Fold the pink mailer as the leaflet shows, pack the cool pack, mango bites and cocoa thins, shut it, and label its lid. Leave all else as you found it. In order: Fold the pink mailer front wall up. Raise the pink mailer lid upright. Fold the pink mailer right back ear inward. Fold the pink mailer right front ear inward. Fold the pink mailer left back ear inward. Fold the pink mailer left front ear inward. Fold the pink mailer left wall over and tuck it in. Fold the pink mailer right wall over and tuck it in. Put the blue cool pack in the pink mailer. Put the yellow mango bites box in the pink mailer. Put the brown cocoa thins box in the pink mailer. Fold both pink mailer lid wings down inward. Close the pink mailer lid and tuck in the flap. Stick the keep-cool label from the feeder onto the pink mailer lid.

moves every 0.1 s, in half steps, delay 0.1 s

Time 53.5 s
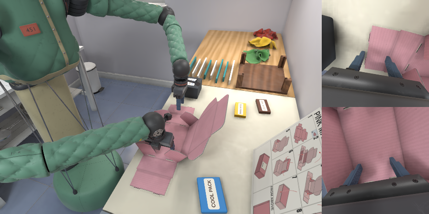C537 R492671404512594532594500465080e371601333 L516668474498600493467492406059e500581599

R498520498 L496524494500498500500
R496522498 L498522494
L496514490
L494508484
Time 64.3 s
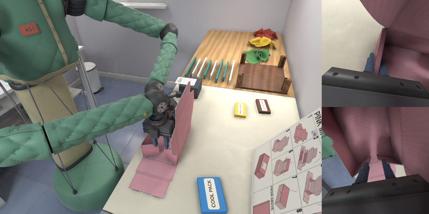C537 R491656394504600498592495462037e381583331 L513669439552584483467502406010e504599570

L506540502502498490509
L506538502504498488500
L506538500506496486500
L506536498506496486500
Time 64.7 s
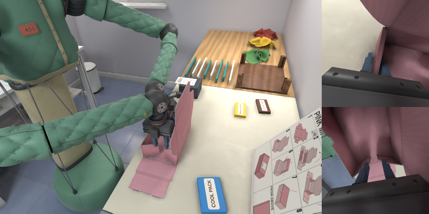C537 R491657394504600498592495462037e381584331 L513670439551585486467504406019e504599569

L506536498504496486500
hold
hold
R494488492500504500503 L508520494498498486507
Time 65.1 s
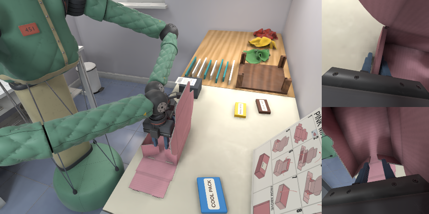C537 R491657394504600498592495462037e381584331 L513670440551585487467506406019e504599568

R485472482502510498509 L510508494494500488515e500502496
R469464455506524494500 L510494494492500488500
R452468431508538490504 L508484496490500490500
R446482426508552492500 L502486498
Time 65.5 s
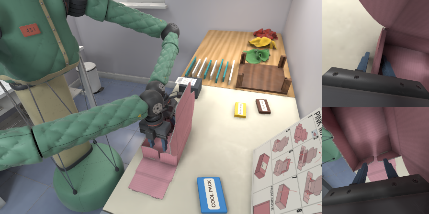C537 R487652387506600500587494451050e376583327 L514669438552584484466503406034e505598568

R454492433508560494503e433508474
R469502449508564498500
R481508455508566502500 L500496502
R487516462508566504500
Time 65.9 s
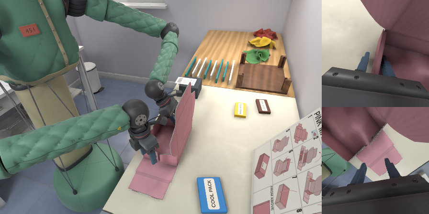C537 R479652373510599502553496415053e359585320 L514667438554582482466501406034e504597571

R491518464506564504504
R491518466506562504500
R489516468508564504500e490522506
R487516468508564504500e492520506
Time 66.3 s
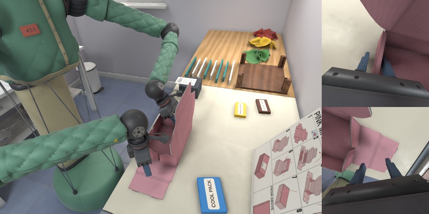C537 R478655367508600503515501401057e355588321 L515667438554582482466501406034e504597570

R489520468508564504503e492520506
R491538470508558506500
R493548476506546508500
R496548488504526508500
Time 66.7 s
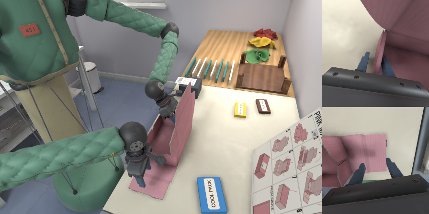C537 R476661361506600505473507404060e352592321 L514667438554582482466501406034e504597570

R498538496502510506500
R498520500
hold
hold
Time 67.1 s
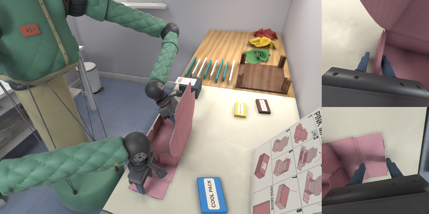C537 R476668359503600507465507407060e353596323 L515667438554582482466501406034e504597570

hold
hold
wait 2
R498500500
hold
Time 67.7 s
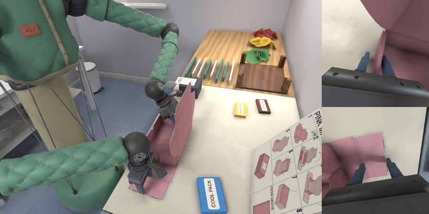C537 R476668359503600507465507407060e353596323 L515667438554582482466501406034e504597570

hold
hold
R496506496500502500500 L500502496502502500486
R496514492 L502508492502502498474
R496520492500502500500 L504510490502502498500
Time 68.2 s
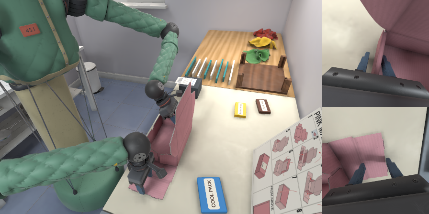C537 R476669359503600507465507407060e352596323 L515668438554582482466502406034e504597570

R498520498 L504512492
R502514508 L504512496
R504508516 L502512498502500498500
R507508522 L502512498502500498497
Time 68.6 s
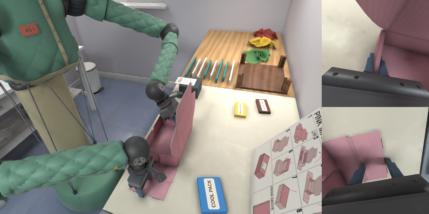C537 R475672358502600505464506407062e353598324 L515668436554582481464502407009e505598569

R509506524 L502512498502500498506
R507496522
R507484520506500498507
R507468522
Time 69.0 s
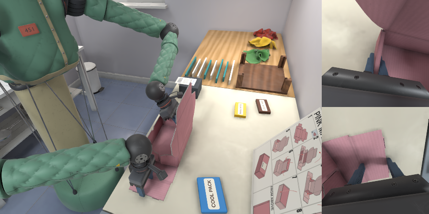C537 R476672360502600504463504407063e354598325 L515668436553582481464502407009e505598569

R509454526
R511448536e520486501
R515446546e526488503
R520452557e532494509
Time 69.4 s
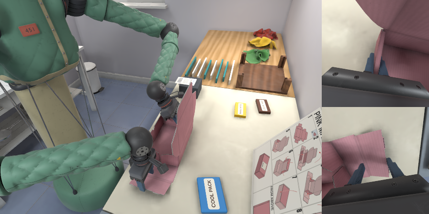C537 R477663362501600504463504407064e357594323 L516668437553583481464502407009e505597570

R522466565
R524480571
R524496571
R522510561
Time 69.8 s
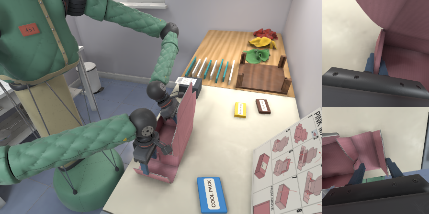C537 R481655372502600504463504407061e362593325 L516668437553583481464502407009e505598569

R515514546506498498494
R502496514
R489470482502500498474
R474462447504500496500e465478475
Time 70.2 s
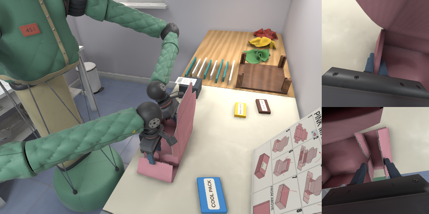C537 R484655380502600507464507407045e365595327 L516669436553583481464502407009e505598569

R466468425506500492477e445480468
R463484411508500488500e429488468 L498508498
R463500411508500488486
R468508425508502490500
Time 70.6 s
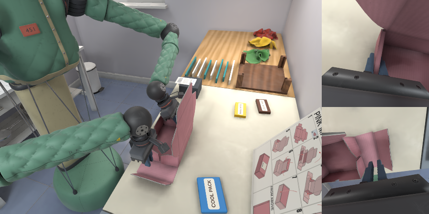C537 R478651365508599510464513407002e351591320 L516669436553583481464502407009e505598569

R476506443506502492500
R487500472
R494498490
hold
